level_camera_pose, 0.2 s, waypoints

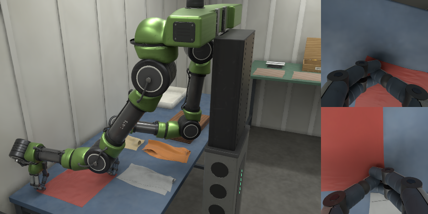R -241 814 1188, 0 100 1, 42 -1 91, 0, tips 0 -1 143, 12 1 145, -12 2 145. L -533 815 1083, -1 100 -1, 29 1 96, 0, tips 0 3 143, 12 0 145, -12 1 145. Base. Camera 1690, 0 38 93, 100 1 0
R440704547500600501542499591000t500500500i500500500m500500500 L367704521499600499529501596000t500500500i500500500m500500500 B500500500

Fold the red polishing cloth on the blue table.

R440701547500600501542499591000t500516490i500487493m500487494 L367701521499600499529501596000t500484491i500513493m500513493
